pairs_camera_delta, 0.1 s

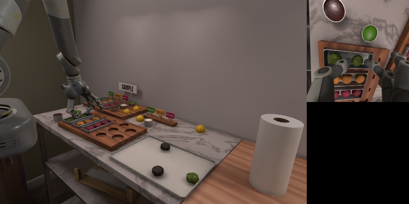R -354 60 989, 6 91 42, 50 -39 77, 36, tips 0 -31 176, 30 100 173, 0 29 178, -30 101 173. Base. Camera 392, 3 -96 -28

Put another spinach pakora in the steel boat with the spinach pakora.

position x=+0 y=-3 z=+1 rotation rx=+4.7 ry=+0.8 rz=-2.3 grip=+1 thumb thumb_x=+0 thumb_y=+0 thumb_z=+0 index index_x=+0 index_y=+18 index_z=-11 middle middle_x=+0 middle_y=+0 middle_z=+0 ring ring_x=+0 ring_y=+19 ring_z=-12 | base forward=+0 left=+0 turn_left=+0.0
